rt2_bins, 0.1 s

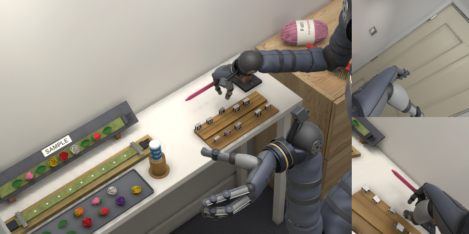R 460 -331 84, 0 0 -100, 70 -71 0, 9, tips 15 30 125, 16 63 126, 6 44 71, -10 42 63, -21 40 57. L 500 420 610, 100 -1 8, -1 -100 6, 96, tips 15 12 123, 21 -106 124, 4 -106 125, -13 -107 122, -28 -104 102. Base. Camera 466 1083 1486, 8 -68 -73, -100 -2 -9

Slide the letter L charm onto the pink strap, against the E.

0 130 134 123 128 128 130 232 128 128 128 128 128 128 128 128 128 128 128 128 128 128 129 128 128 128 128 128 128 0 128 128 128 128 128 128 128 128 128 128 128 128 128 128 128 128 128 128
